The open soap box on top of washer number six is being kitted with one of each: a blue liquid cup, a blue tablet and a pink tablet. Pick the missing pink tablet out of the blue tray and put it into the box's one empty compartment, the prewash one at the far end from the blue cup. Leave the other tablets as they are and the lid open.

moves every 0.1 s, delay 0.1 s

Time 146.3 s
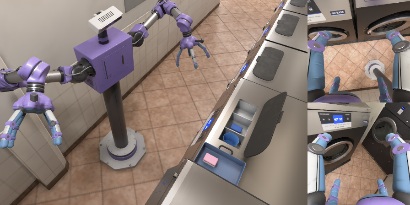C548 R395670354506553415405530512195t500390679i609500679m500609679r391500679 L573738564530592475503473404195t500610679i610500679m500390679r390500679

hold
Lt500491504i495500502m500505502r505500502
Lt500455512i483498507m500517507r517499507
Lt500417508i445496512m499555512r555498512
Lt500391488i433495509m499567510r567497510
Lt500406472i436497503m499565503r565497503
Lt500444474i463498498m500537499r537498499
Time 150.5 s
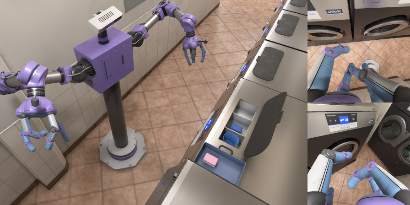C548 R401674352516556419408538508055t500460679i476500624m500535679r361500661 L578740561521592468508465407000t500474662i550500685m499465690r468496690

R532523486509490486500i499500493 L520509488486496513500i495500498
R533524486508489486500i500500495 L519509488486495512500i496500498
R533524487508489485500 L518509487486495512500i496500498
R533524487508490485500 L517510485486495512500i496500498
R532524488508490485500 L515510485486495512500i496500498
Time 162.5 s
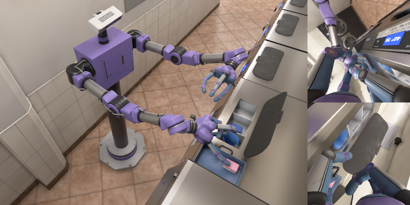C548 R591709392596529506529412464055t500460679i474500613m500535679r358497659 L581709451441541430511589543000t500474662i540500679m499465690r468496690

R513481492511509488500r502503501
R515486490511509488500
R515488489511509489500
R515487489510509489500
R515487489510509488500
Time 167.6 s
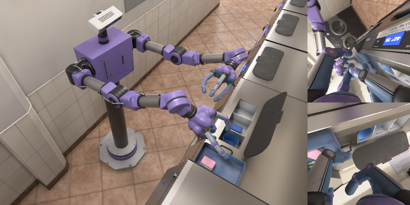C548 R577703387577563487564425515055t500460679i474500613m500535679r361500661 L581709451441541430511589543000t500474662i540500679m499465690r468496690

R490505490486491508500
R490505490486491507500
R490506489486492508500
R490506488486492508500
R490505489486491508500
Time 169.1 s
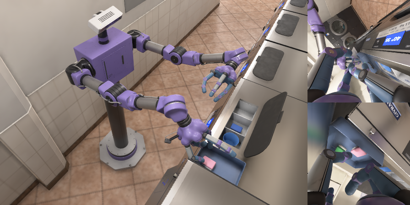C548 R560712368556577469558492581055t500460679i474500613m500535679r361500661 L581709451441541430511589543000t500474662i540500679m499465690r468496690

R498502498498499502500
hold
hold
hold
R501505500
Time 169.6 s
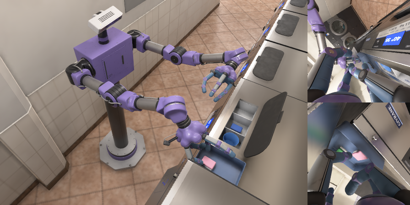C548 R558714367553578467554499584055t500460679i474500613m500535679r361500661 L581709451441541430511589543000t500474662i540500679m499465690r468496690

R502510499
R504516498
R504519497
R504519497
R504515497
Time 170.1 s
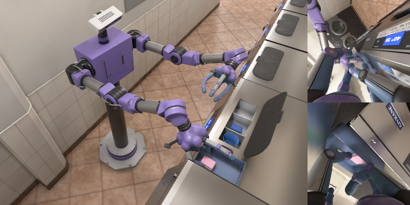C548 R560720366553578467554499584055t500460679i474500613m500535679r361500661 L581709451441541430511589543000t500474662i540500679m499465690r468496690

R502510498
R501506499
R500503499
hold
Ri500500501
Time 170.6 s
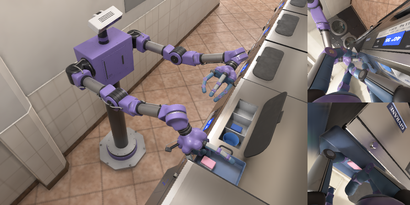C548 R561725365553578467554499584055t500460679i474500613m500535679r361500661 L581709451441541430511589543000t500474662i540500679m499465690r468496690

hold
Rt500511500i501500502m500494500
Ri501500502
Rt500511499i502500503m500494500
Rm500494500
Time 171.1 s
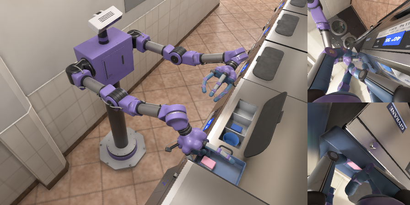C548 R561725365553578467554499584041t500470679i474500613m500530679r361500661 L581709451441541430511589543000t500474662i540500679m499465690r468496690

Rt500504499i502499503m500494500
Rt500505499m500494500
Rt500507499i501499503m500494500
Rt500509498i500500502m500494500
Rt500511495i499501501m501494500
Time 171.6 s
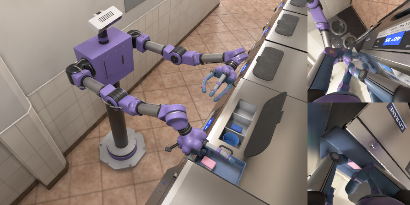C548 R561725365553578467554499584038t500472680i475499615m499529682r361500661 L581709451441541430511589543000t500474662i540500679m499465690r468496690

Rt500512493i498501499m502494500
hold
Rt500496501i500500498
Rt500491503
Rt500487504
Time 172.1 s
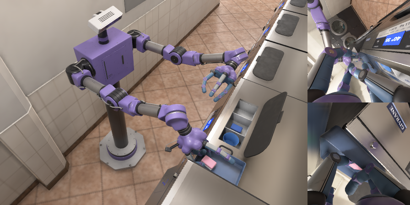C548 R561725365553578467554499584038t500474678i474500614m499532685r361500661 L581709451441541430511589543000t500474662i540500679m499465690r468496690

R499498500m502493497
R499494501t500498501m501494498 L499500499501500499500
R497486502t500505499m500494498 L497501499502501497500
R495479503500499499500t500511497 L496501500503501495500
R493469505501496498500t500517494m500493497 L495502500502502495500
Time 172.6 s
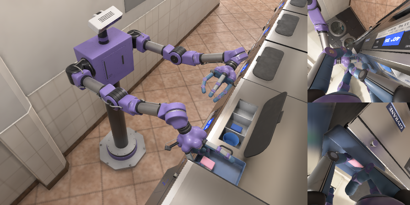C548 R560723365553578467554499584039t500465681i474500613m501524682r361500661 L581709451442543431513589544000t500474662i540500679m499465690r468496690

R492465507501493497500t500520492m500492497 L493502499501503496500
R492466512502488495500t500521490m500490496 L493501499498503499500
R494474516503485494500t500519490 L495500499496502502500
R497485520504483495500t500515492 L497501499496502504500
R499495523504482495500 L498500500496502504500
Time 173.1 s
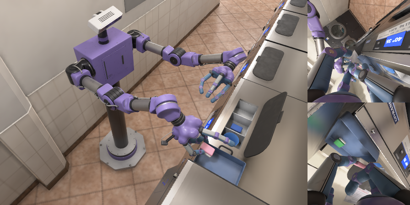C548 R557706372564574480537493593036t500479676i474500613m502534686r361500661 L577710451440544433518589542000t500474662i540500679m499465690r468496690

R500502525505482495500
R501507526505481496500 L500500500498500501500
R502510529505481496500 L500500499499500501500
R503511530504482496500 L500501500
R504512530504482495500
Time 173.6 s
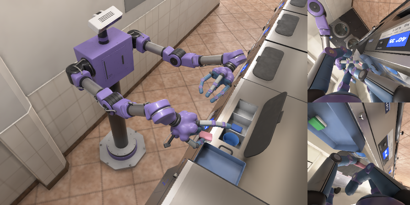C548 R557708387572569507505485599036t500480676i474500613m502535686r361500661 L577710451438539432515591539000t500474662i540500679m499465690r468496690

R504512531504481495500
R504512531504482494500
R504512531504482494500
R504512532503482494500
R503511532503482493500
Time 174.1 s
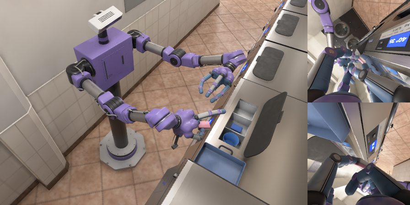C548 R559713402572562532475481595036t500480676i474500613m502535686r361500661 L577710451438539432515591539000t500474662i540500679m499465690r468496690

R502512532503482492500
R501511532504483492500
R500511534504483492500
R498510535503483492500
R497509532503484492500
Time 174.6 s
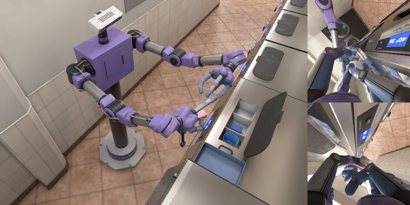C548 R560718422565549558442483580036t500480676i474500613m502535686r361500661 L577710451438539432515591539000t500474662i540500679m499465690r468496690

R496507528503486493500
R496505521502490495500
R498504514502494497500
R499502506
R500501502501498500500
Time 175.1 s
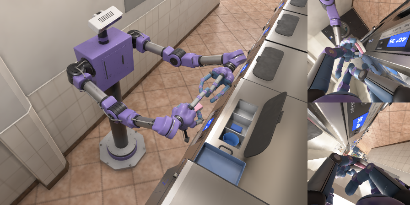C548 R558720434558541570427487567036t500480676i474500613m502535686r361500661 L577710451438539432515591539000t500474662i540500679m499465690r468496690

hold
hold
L499503499498501501500
L497507497495502502500
L494513494491504504500
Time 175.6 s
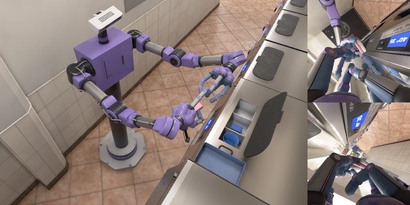C548 R558721434557541571426487566036t500480676i474500613m502535686r361500661 L576710450437537432515592537000t500474662i540500679m499465690r468496690

L492517492488506505500
L490519490487507506500
L489516490488506506500
L487512489492504504500
L485509490
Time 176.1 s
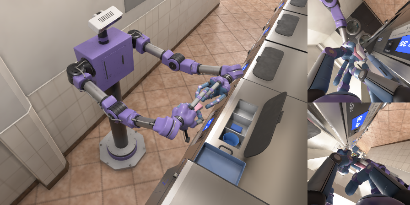C548 R558721434557541571426487566036t500480676i474500613m502535686r361500661 L571718446428518433509598516000t500474662i540500679m499465690r468496690

L486505493
L489503498
L493501501
L495501502
L497500502
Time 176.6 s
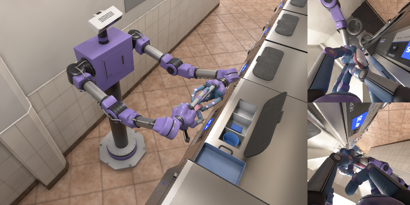C548 R558721434557541571426487566036t500480676i474500613m503535686r361500661 L565720444427517434509598515000t500474662i540500679m499465690r467496690

hold
hold
hold
Li494500501
hold
Li494500501
